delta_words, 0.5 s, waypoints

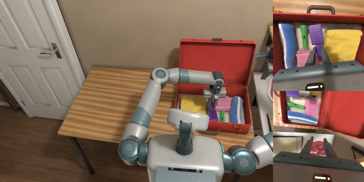R 614 949 976, 8 94 33, 21 -34 92, 45. L 354 1209 962, 0 100 0, -100 0 4, 21. Base. Camera 2050, -8 72 69, 99 11 0

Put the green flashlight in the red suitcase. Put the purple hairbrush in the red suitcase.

R right 0 L left 1 down 49 close 5
